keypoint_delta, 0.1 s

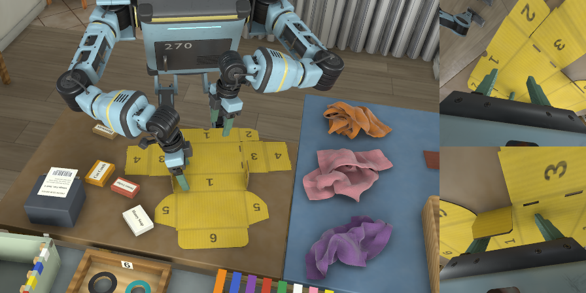R -77 1016 924, 25 97 1, -5 0 100, 90. L 23 947 1062, -14 99 -6, 50 2 -86, 62. Camera 1033, 2 70 72, 100 -2 0

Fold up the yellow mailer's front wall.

R501506501501501496501499505 L458513515498498490520504516
